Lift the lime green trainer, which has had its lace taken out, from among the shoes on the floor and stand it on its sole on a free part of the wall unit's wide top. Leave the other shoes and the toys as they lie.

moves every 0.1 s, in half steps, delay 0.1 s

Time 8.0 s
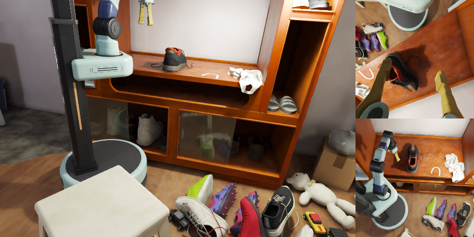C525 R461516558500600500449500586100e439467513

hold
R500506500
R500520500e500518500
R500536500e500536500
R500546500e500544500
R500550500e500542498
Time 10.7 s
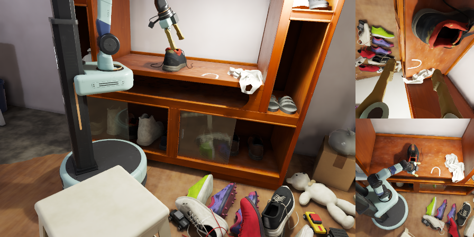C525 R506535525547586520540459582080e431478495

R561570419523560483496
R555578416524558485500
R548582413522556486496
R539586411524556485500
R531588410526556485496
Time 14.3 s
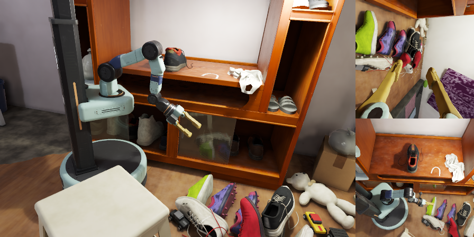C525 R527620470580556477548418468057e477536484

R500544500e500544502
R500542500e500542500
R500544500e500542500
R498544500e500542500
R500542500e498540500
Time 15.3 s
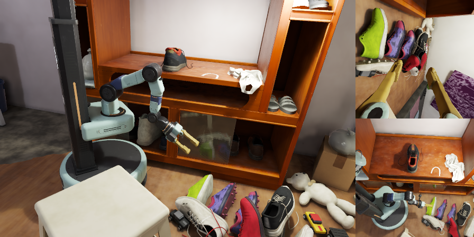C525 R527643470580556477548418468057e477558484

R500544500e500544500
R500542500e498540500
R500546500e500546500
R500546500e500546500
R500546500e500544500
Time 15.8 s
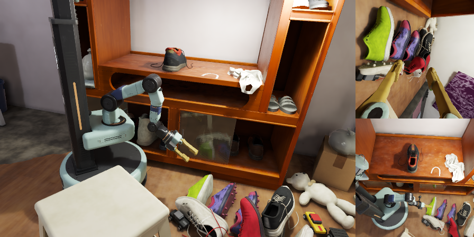C525 R527655470580556477548418468057e477570484

R500544500e500542500
R500542500e500542500
R500540500e500540500
R500540500e500538500
R500542500e500540500
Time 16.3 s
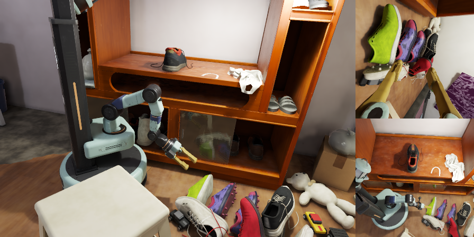C525 R527667470580556477548418468057e477582484

R500542500e500540500
R500540500e498538500
R500542500e498540500
R500544500e500544500
R500542500e500542500
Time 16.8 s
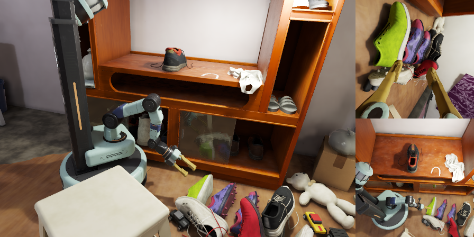C525 R527678470580556477548418468057e476593484

R500536500e498536500
R500530500e495530503
R500524500e495524503
R500518500e498518500
R500512500e500510500
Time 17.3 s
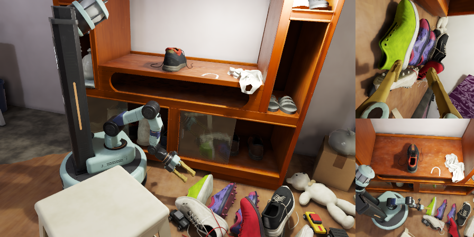C525 R527686470580556477548418468057e476602484

hold
hold
hold
R497530496
R495560493498500500500
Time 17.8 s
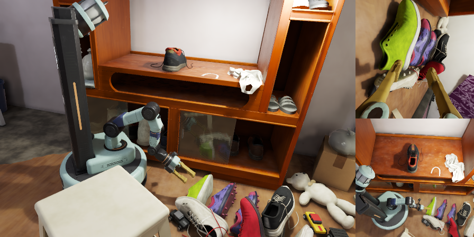C525 R527688470580556477548418468057e476603484

R495576493
R497578496498502500500
R502568500498502500500
R506552501498500498500
R510532498496500493500
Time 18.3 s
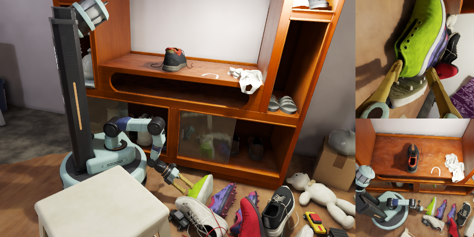C525 R527706469580555475547418469057e482621482

R510516498494502489500
R512504498493502487500
R513502495493502485500
R511502496493502485500
R511502496493500487500
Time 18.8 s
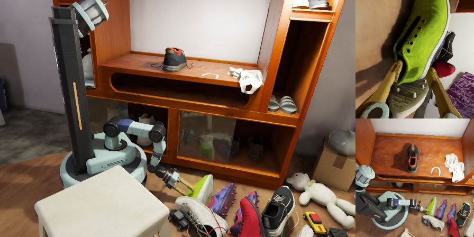C525 R530710468585544471537411473057e484632484

R511500496493500487500
R511500496493502485500
R511502496493502485500
R513502495493502487500
R514502497493500487500
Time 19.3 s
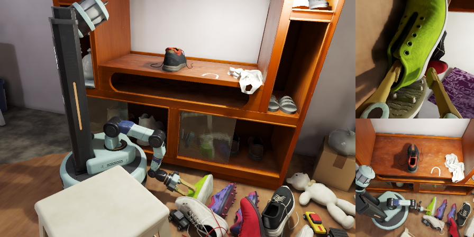C525 R533710466590531468525405479057e483640485

R514502497496500489460
R508502498496502493460
R502500500499502496460
R500500502500500500500
R503500504
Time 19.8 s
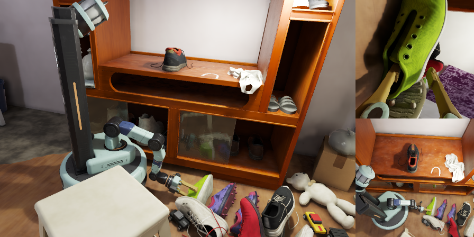C525 R535710466591523466518403482055e482645486

R503500505500500500460
R503502505500500500473
R503508505
R505508505
hold
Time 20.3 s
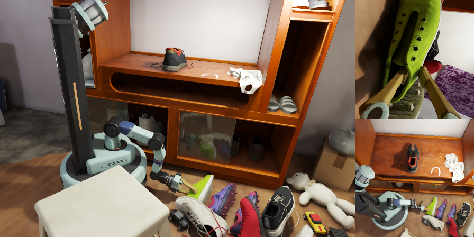C525 R536709467592521466516403482015e483645487

hold
hold
hold
R508500500
R518486500
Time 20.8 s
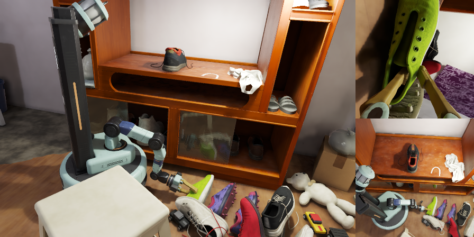C525 R537708467592521466516403483011e483645487

R522476506
R520464510
R517452513
R513440514
R510428508
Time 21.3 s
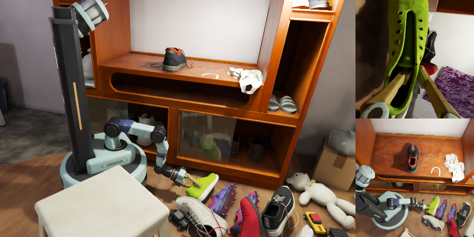C525 R542700469591524466519403482006e484636489

R507420503
R502414500
R501412494502500500500
R493422467506506509500
R484436440510510520500
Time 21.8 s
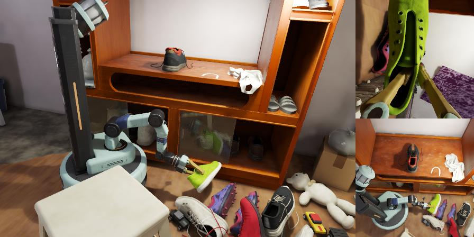C525 R543678469591526467521404480006e482615490

R481446447514506528500
R481450467516500529500
R481450485518498531500
R476448492516498531500
R469446496516500531500
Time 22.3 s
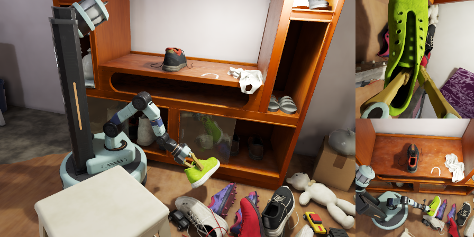C525 R537664459579555471545417467006e465591485

R463444497516502531500
R460442502517504533500
R454440505517504533500
R447436510517504533500
R445432519519502533500
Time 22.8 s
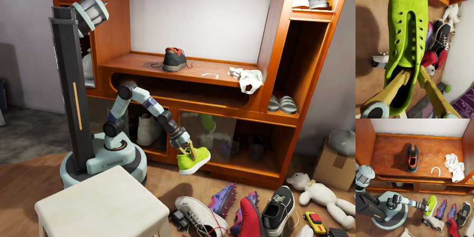C525 R526649460557580480567441456006e450581488

R441430524519502533500
R438428527519502533500
R434428527522502530500
R436432525523502526500
R445442523521500522500
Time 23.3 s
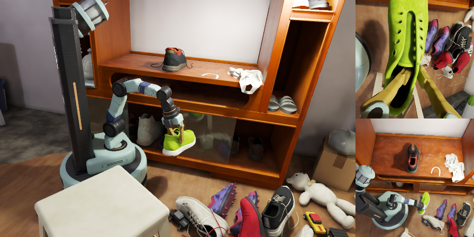C525 R508630466532595495579471447006e444579489

R457456521516500517500
R476476511510500510500
hold
hold
R502500502
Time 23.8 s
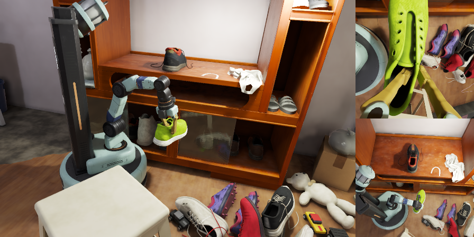C525 R501622469521598504582485445006e444579488

hold
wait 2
R500496500
R500490500e500490500
R500482500e498480500
R500476500e498474500
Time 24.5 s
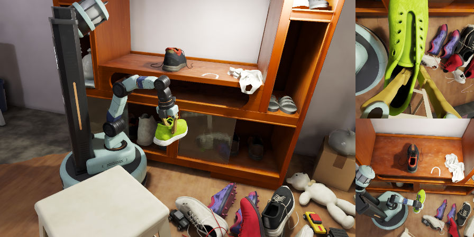C525 R501621469522598504582484445006e444579488

R500472500e500470500
R500464500e500464500
R500458500e500458500
R500452500e500456500
R500448500e502456498
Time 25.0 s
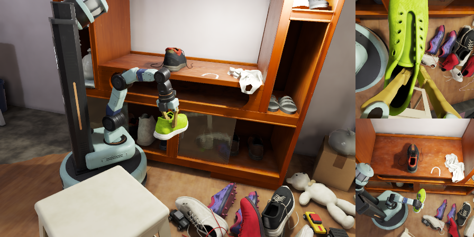C525 R501613469522598504582484445006e444570488

R500444500e504458497
R500450500e502458500
R500456500e500458500
R500458500e500458500
R500456500e500458500
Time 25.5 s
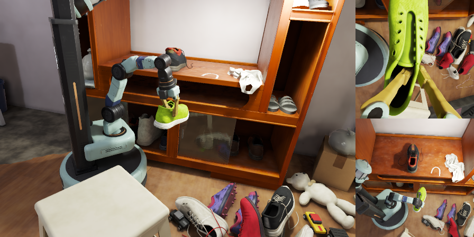C525 R501600469522598504582484445006e445558488

R500456500e500458500
R500458500e500458500
R500458500e500458500
R500458500e498458500
R500456500e500458500
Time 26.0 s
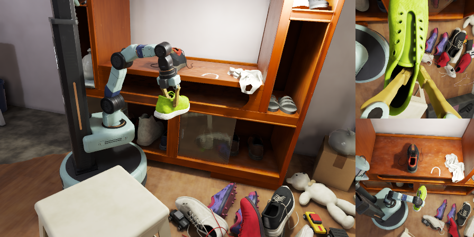C525 R501588469522598504582484445006e445547488

R498456500e500458500
R498458500e500458500
R500458500e500458500
R500456500e500458500
R500456500e500458500
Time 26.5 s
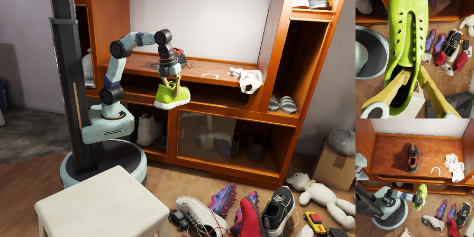C525 R501577469522598504582484445006e445536488

R500458500e500458500
R500458500e500458500
R500456500e500458500
R500456500e500458500
R500458500e500458500
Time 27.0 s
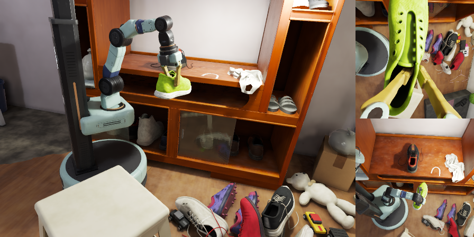C525 R501566469522598504582484445006e445524488

R500456500e500458500
R498456502e498456500
R498456500e498456500
R500456500e500458500
R500454500e502458500
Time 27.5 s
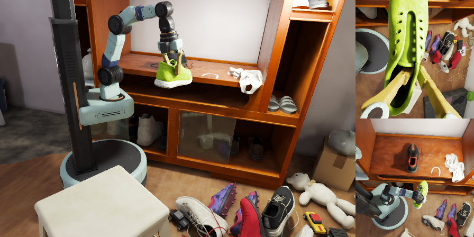C525 R501554469522598504582484445006e445513488

R500456500e500458500
R500458500e500458500
R500458500e500458500
R500456500e500458500
R500456500e500458500
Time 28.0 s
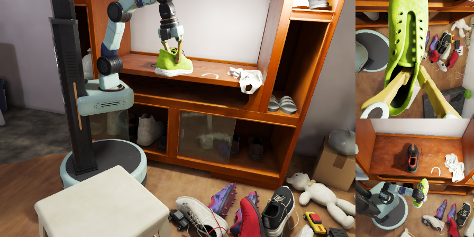C525 R501543469522598504582484445006e445502488

R498456500e500458500
R498458500e498458500
R500458500e500458500
R500458500e500458500
R500460500e500458500
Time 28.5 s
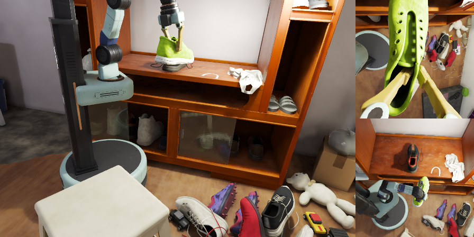C525 R501532469522598504582484445006e445490488

R500464500e498458500
R500470500e496460501
R500476500e496470501
R498484500e498484500
R498490500e500494500
